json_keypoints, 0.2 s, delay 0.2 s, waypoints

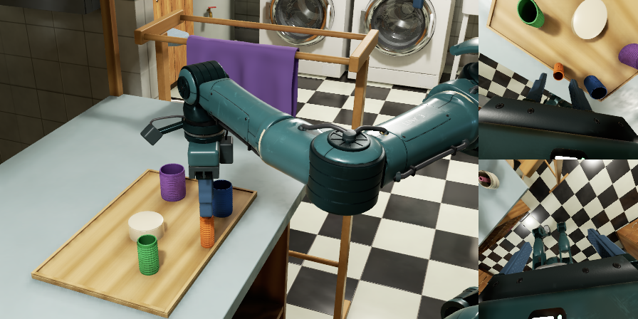R 386 -157 326, 0 0 -100, 0 -100 0, 110. L 347 515 98, 0 0 -100, 76 -65 0, 44. Base. Camera -340 1045 633, 67 -58 -47, -66 -75 0
{"right": {"points": [385.8, -157.1, 446.5, 385.7, -92.0, 326.5, 385.8, -222.0, 326.4]}, "left": {"points": [347.6, 515.6, 218.4, 371.6, 494.4, 98.3, 322.8, 536.4, 98.4]}, "base": [0.0, 0.0, 0.000]}

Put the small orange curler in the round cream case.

{"left": {"points": [347.1, 515.0, 214.4, 371.5, 494.3, 94.3, 323.0, 536.6, 94.4]}, "base": [0.0, -0.2, 0.000]}
